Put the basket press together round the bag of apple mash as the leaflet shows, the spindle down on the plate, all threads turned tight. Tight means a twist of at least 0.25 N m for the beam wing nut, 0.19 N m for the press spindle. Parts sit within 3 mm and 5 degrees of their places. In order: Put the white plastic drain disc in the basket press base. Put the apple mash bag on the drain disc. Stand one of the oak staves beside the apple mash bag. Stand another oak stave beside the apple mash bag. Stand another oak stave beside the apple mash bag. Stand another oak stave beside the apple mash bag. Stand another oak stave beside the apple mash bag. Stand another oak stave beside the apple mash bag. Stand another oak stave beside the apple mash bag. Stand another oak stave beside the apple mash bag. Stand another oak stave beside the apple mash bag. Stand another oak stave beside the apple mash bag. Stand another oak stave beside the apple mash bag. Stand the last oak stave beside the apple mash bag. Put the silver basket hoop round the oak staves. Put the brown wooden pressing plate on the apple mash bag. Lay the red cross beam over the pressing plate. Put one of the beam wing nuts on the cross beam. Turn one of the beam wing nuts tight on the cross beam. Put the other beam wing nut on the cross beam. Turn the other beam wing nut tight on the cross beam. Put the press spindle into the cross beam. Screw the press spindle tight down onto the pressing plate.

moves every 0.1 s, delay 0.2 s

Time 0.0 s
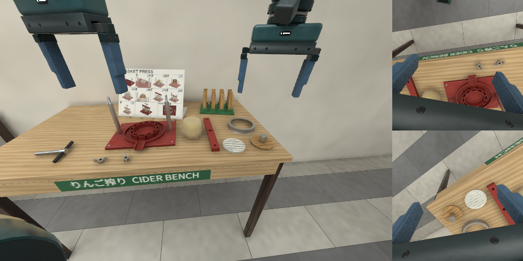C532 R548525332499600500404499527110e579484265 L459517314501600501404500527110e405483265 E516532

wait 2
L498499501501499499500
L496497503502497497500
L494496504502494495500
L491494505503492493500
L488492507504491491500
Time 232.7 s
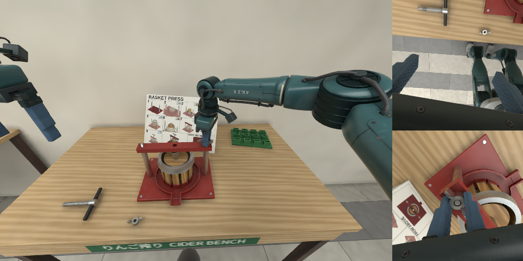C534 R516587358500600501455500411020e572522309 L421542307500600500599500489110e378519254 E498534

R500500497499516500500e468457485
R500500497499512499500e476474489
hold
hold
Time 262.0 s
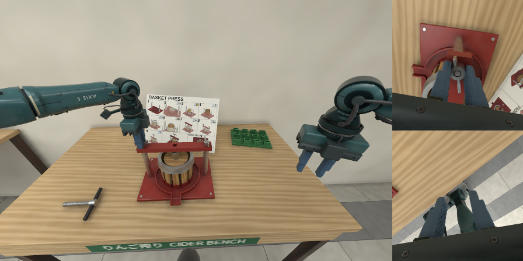C534 R583577314500600500591500459034e634525260 L453588355500600500529500596020e409526294 E498534

L500499500500545499500
L500499500501544499500
L500499500501538499500e499498499
L500499499500530500500
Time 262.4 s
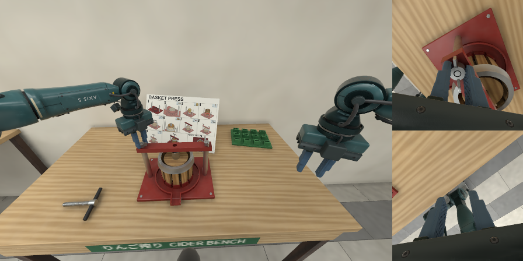C534 R583577314500600500591500459034e634525260 L453588355500600500577501564020e409528295 E498534

L500499499500524500500
L500499499500520500500
L500499500500517500500
L500499500500514500500
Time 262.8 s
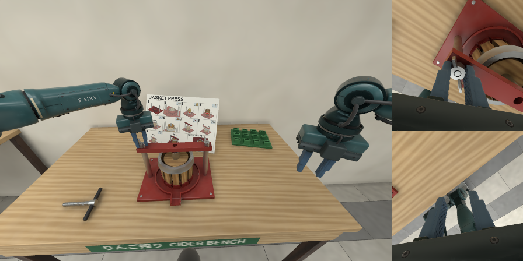C534 R583577314500600500591500459034e634525260 L454588355500600500597500524020e409528295 E498534

L500499500500510500500
L500500500500507500500
hold
hold
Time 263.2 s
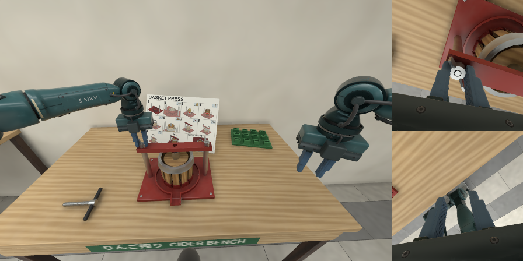C534 R583577314500600500591500459034e634525260 L454588355499600500599501510021e409528295 E498534

L500500500500504500500
L500500500500507499500
L500500500500508499500
L499500500500508500500
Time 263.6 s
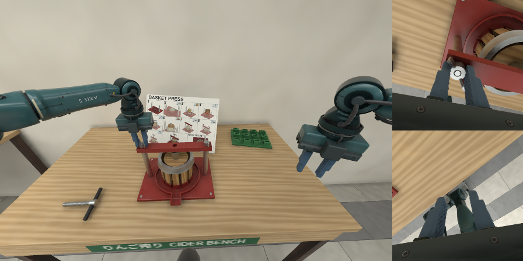C534 R583577314500600500591500459034e634525260 L454588355500600500600500506021e409529295 E498534

L500500500500509500500
L500500500500509500500
hold
hold
